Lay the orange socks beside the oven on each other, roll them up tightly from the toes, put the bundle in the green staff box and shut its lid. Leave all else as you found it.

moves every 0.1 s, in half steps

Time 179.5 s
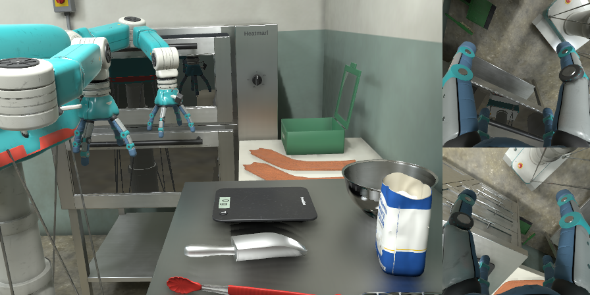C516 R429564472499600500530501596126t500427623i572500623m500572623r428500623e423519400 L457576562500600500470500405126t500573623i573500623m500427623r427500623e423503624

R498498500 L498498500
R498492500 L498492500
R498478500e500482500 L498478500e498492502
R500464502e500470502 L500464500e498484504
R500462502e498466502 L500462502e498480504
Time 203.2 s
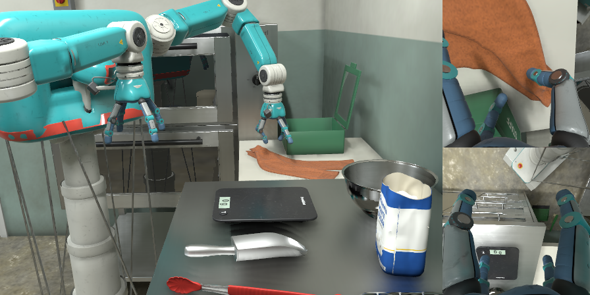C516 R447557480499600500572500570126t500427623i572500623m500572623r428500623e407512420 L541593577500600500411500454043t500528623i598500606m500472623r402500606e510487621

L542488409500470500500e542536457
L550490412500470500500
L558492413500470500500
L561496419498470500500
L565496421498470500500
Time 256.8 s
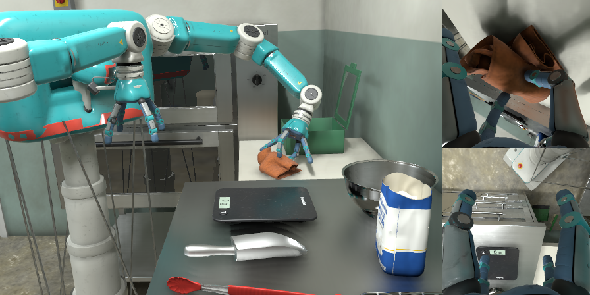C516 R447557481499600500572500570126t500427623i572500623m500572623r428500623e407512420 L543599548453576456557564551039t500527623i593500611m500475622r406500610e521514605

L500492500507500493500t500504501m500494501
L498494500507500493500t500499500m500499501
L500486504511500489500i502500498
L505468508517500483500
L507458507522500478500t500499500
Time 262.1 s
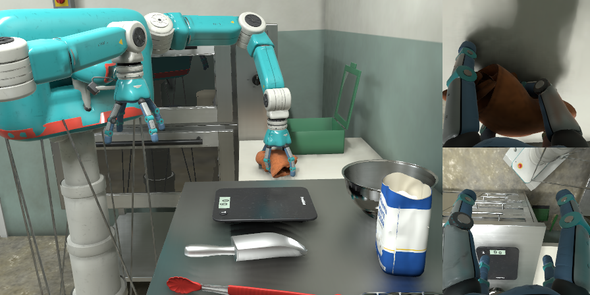C516 R447557481499600500572500570126t500427623i572500623m500572623r428500623e407511420 L539608550499600499578501562013t500505620i572500624m500478625r438500626e523506603

Lt500508503i496500501m500516494r506500500
Li495500501m500509498r507500500
Lt500501501i495500501m500502501r508500500
Li495500501m500499501r509500500
Li495500500m500499501r510500500
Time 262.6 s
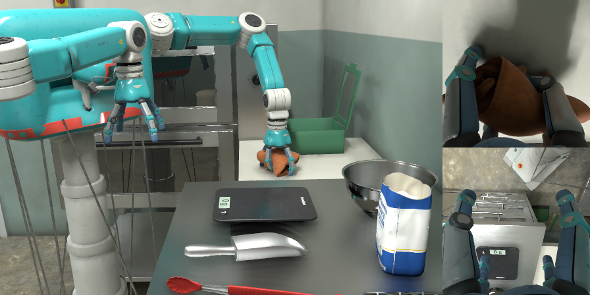C516 R447557480499600500572500570126t500427623i572500623m500572623r428500623e407511420 L539608550500600499578501562014t500514624i566500625m500487623r446500625e523506603

Lr510500499
Li496500500r509500499
Li495500500r507500498
Li493500500r505500498
Li492500500r502500498
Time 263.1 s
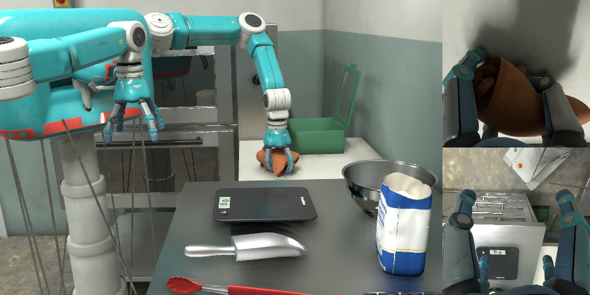C516 R447557480499600500572500570126t500427623i572500623m500572623r428500623e407511420 L539608550499600500578501562015t500514624i560500625m500485624r457500623e523506603

L500494500i490500500r499500500
L500462500i488500500r497500500
L500422500i490500499
L498402500
L500400502i496500498
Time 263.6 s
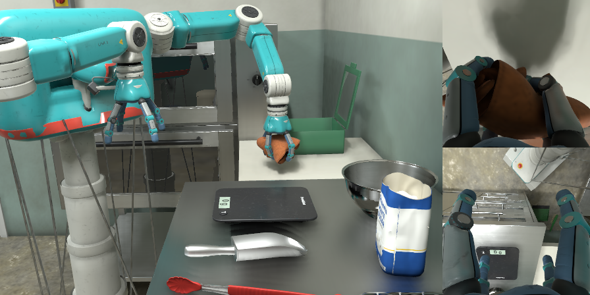C516 R447557480499600500572500570126t500427623i572500623m500572623r428500623e407511420 L539595550500600499578501562015t500514624i546500624m500485624r456500623e521498607

L507404515500500498500
L517414534502502498500
L531438559502504496500
L544466578501504494500
L549486590501504492500
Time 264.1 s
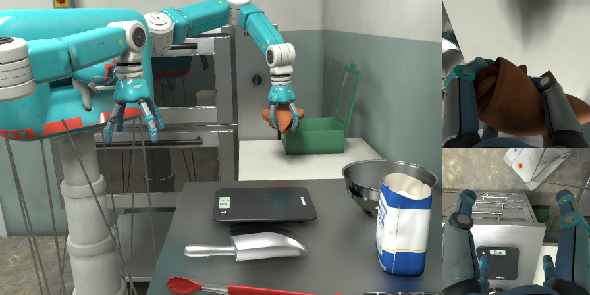C516 R447557480499600500572500570126t500427623i572500623m500572623r428500623e407511420 L545576562503600500580498560015t500514624i544500623m500485624r455500623e513486617

L550492593503504492500
L550494593503504492500
L550494593503504492500
L552494595503506492500
L552494593503506492500
